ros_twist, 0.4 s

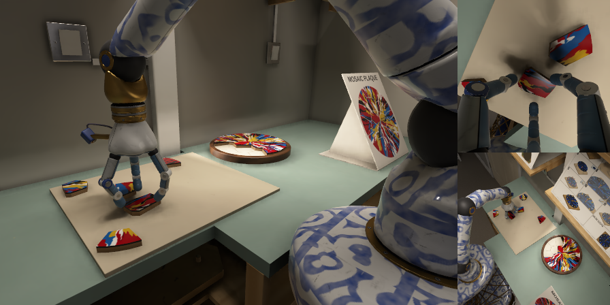R 500 218 43, 0 -1 -100, 14 -99 1, 62, tips 0 -39 146, 34 20 147, -34 19 146. Base. Camera 29 421 294, 68 -66 -32, -69 -72 1

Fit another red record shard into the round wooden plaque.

twist: {linear: {x: -0.001, y: 0.004, z: -0.003}, angular: {x: 0.01, y: 0.00, z: 0.00}}
gripper: {position: 0.062}
thumb: {thumb_x: 0.000, thumb_y: 0.000, thumb_z: 0.000}
index: {index_x: 0.000, index_y: 0.000, index_z: 0.000}
middle: {middle_x: 0.000, middle_y: 0.000, middle_z: 0.000}
cmd_vel: {linear: {x: 0.000, y: 0.000}, angular: {z: 0.000}}
